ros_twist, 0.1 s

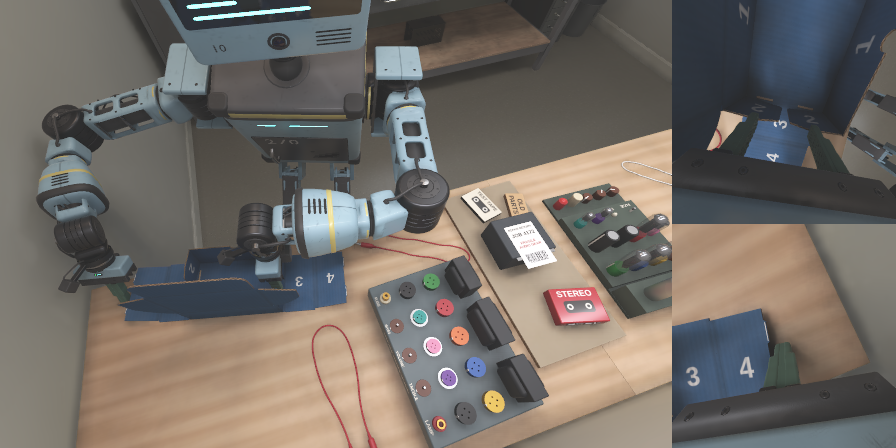R 529 -432 15, 39 5 -92, 14 -99 0, 0. L 468 -22 89, 1 0 -100, -99 -13 -1, 69. Base. Camera 744 155 795, -50 -6 -86, -6 100 -3

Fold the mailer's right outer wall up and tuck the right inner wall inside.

right_twist: {linear: {x: -0.006, y: 0.046, z: 0.042}, angular: {x: 0.00, y: 0.00, z: 0.00}}
right_gripper: {position: 0.000}
left_twist: {linear: {x: 0.000, y: 0.000, z: 0.000}, angular: {x: 0.00, y: 0.00, z: 0.00}}
left_gripper: {position: 0.069}
cmd_vel: {linear: {x: 0.000, y: 0.000}, angular: {z: 0.00}}
